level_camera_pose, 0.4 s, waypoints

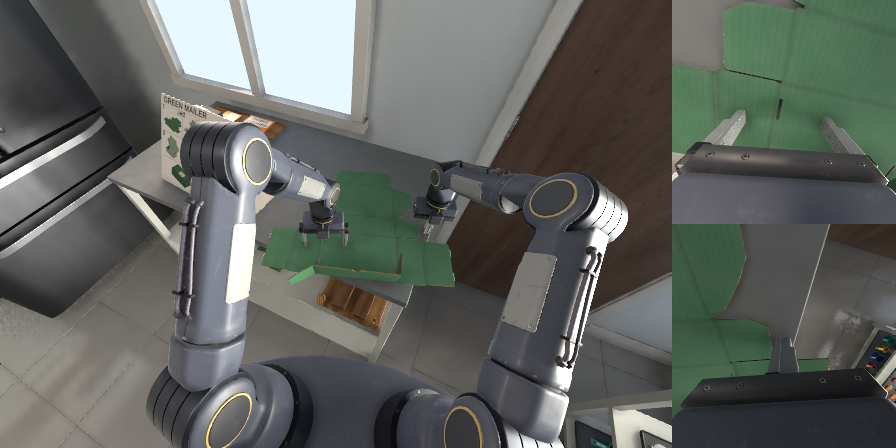R 283 685 515, 0 100 0, 99 0 -13, 0. L -35 691 471, 0 100 1, 100 0 -1, 110. Base. Head 8 52. Camera 705, 0 79 62, 100 0 0
R571671379500600500599500487000 L491673368500600501600500499110 B500500500 E500500

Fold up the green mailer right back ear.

R570671379 L491675367500600500600500499110
